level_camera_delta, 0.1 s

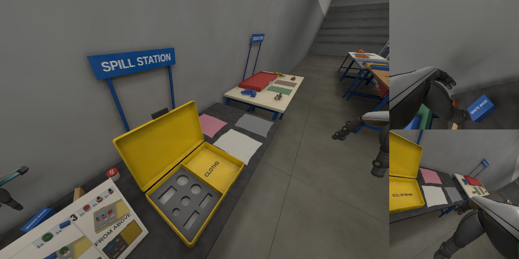R 394 233 221, 0 100 0, 17 0 98, 96, tips 15 -12 123, 21 106 124, 4 106 125. L -685 512 216, 0 100 0, 98 -1 -20, 70, tips 15 -4 125, 21 -90 126, 4 -90 125. Base. Camera 701, 0 60 80, 100 0 0

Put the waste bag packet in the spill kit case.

R500500500 L500534501500500500501t500500500i500500500m500499500 B500500500
